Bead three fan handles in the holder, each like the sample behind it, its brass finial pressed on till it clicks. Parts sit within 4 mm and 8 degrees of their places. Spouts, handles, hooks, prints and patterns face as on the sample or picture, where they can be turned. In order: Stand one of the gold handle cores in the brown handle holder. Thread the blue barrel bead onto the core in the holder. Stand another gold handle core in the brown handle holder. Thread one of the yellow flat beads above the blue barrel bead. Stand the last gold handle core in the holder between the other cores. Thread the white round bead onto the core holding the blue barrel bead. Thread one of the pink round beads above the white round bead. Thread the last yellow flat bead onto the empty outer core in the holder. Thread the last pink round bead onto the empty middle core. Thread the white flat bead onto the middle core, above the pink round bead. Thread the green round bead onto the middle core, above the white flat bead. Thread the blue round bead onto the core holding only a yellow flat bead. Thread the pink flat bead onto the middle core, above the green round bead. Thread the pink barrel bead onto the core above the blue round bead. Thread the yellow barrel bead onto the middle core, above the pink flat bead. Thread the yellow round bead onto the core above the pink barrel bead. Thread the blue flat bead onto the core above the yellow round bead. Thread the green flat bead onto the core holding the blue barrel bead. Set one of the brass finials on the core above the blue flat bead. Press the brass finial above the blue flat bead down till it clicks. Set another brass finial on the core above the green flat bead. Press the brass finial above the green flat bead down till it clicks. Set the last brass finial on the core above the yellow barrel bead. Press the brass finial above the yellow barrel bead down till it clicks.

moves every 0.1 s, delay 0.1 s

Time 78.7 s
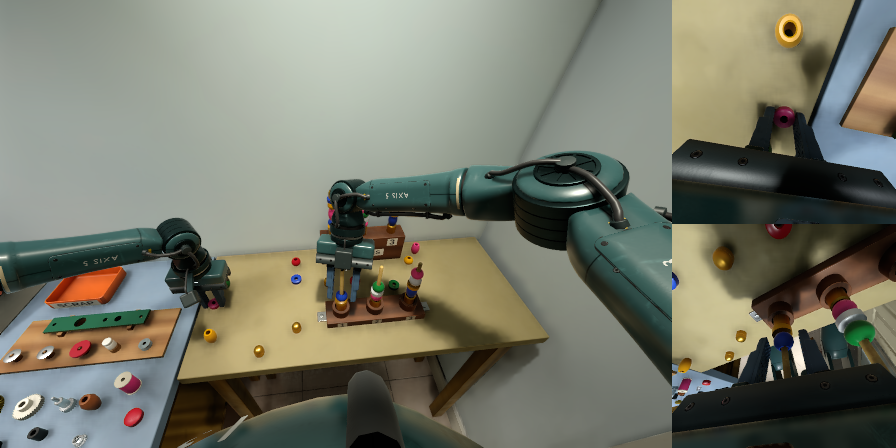C540 R503617328493591459599500484039e561538307 L428635336500600499400500490026e380552285

R500480500 L505481500
R502465500500501500500e506475498 L516471499
R505454501500502500500 L529465498e506490511
R512452503500506500500 L539464498
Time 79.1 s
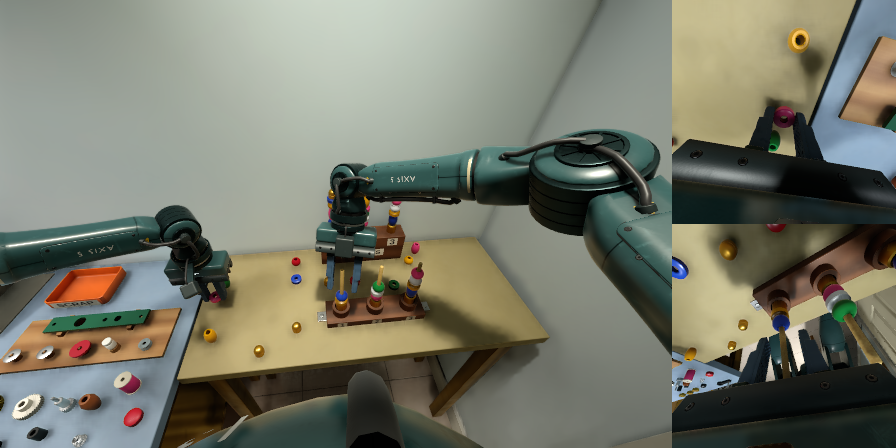C540 R504606328493591459599500483039e562533306 L433626335500600500400500490026e380550285

R520458505500510500500 L545467498
R529471508500518500500 L549471498
R535484512499525500500 L549473498
R538499517499534500500 L549474498
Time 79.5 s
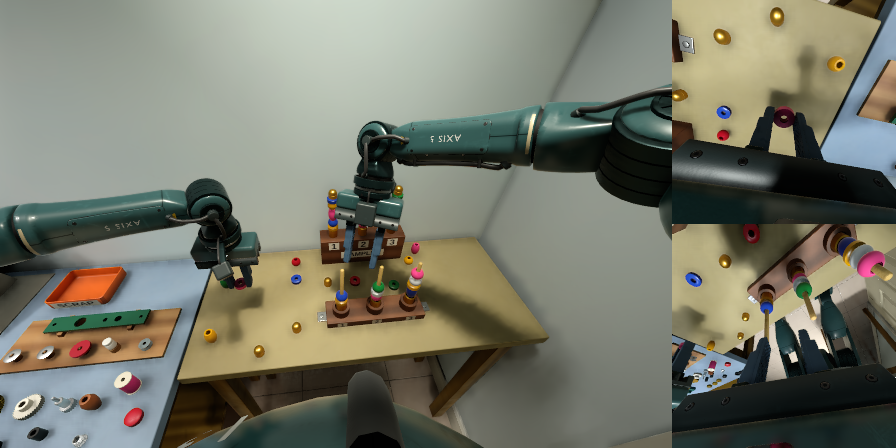C540 R511592330487591461595500468039e573521303 L449614334499600499400499490026e387547294

R539510522500540500500 L550475497
R537516524500542500500 L551476497e534492527
R535519526500543500500 L551475498e537488526
R531521528500543500500 L550475498
